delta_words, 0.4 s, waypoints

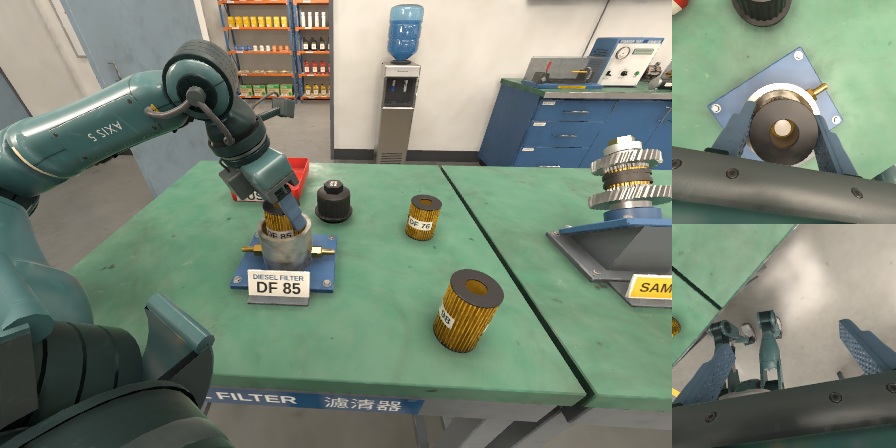R 441 88 37, 0 100 0, 83 0 -56, 110. L -81 234 351, 26 94 24, 67 0 -74, 57. Base. Head 34 36. Camera 339, 0 59 81, 100 0 0

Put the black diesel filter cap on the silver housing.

R right 0 L right 0 open 31 B500500500 E499500
